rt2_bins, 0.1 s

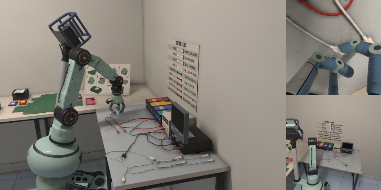R 323 173 14, -1 0 -100, -4 100 0, 32, tips 0 28 102, 19 11 133, -19 11 133. Base. Camera 89 -1595 710, 22 93 -30, 97 -24 -2

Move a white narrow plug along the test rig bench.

0 128 128 125 128 128 128 198 128 128 128 128 128 128 128 128 128 128 128 128
